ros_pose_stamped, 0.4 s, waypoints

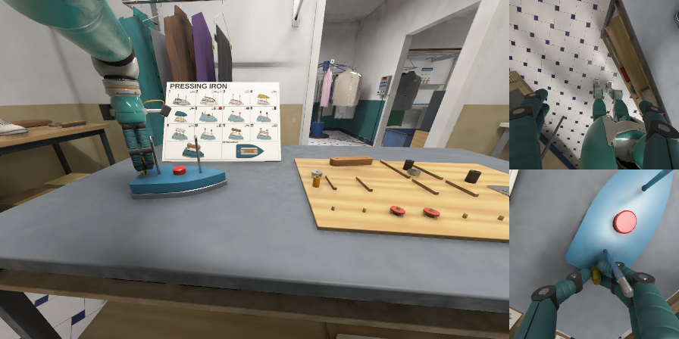R 614 -206 68, -1 1 -100, -97 26 2, 9, tips 0 -13 145, 12 13 146, -12 12 146. L 338 155 308, 0 0 -100, 0 -100 0, 126, tips 0 75 145, 12 -74 147, -12 -74 147. Base. Head -52 23. Camera 165 -73 212, 57 -72 -39, -78 -62 0
right_pose: {position: {x: 0.6136, y: -0.2062, z: 0.0677}, orientation: {x: 0.610, y: -0.792, z: -0.007, w: 0.004}}
right_gripper: {position: 0.0090}
right_thumb: {thumb_x: 0.0000, thumb_y: -0.0134, thumb_z: 0.1450}
right_index: {index_x: 0.0115, index_y: 0.0131, index_z: 0.1460}
right_middle: {middle_x: -0.0115, middle_y: 0.0124, middle_z: 0.1459}
left_pose: {position: {x: 0.3380, y: 0.1550, z: 0.3076}, orientation: {x: 1.000, y: 0.000, z: -0.001, w: 0.002}}
left_gripper: {position: 0.1261}
left_thumb: {thumb_x: 0.0000, thumb_y: 0.0751, thumb_z: 0.1454}
left_index: {index_x: 0.0115, index_y: -0.0740, index_z: 0.1466}
left_middle: {middle_x: -0.0115, middle_y: -0.0740, middle_z: 0.1466}
base: {forward: 0.0000, left: 0.0000, turn_left: 0.000}
head: {pan: -0.901, tilt: 0.401}

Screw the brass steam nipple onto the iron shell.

right_pose: {position: {x: 0.6130, y: -0.2056, z: 0.0625}, orientation: {x: 0.610, y: -0.792, z: -0.007, w: 0.004}}
right_gripper: {position: 0.0000}
right_thumb: {thumb_x: 0.0000, thumb_y: -0.0048, thumb_z: 0.1417}
right_index: {index_x: 0.0115, index_y: 0.0048, index_z: 0.1426}
right_middle: {middle_x: -0.0115, middle_y: 0.0056, middle_z: 0.1434}
left_pose: {position: {x: 0.3380, y: 0.1550, z: 0.3075}, orientation: {x: 1.000, y: 0.000, z: -0.001, w: 0.002}}
base: {forward: 0.0000, left: 0.0001, turn_left: 0.000}
head: {pan: -0.899, tilt: 0.400}
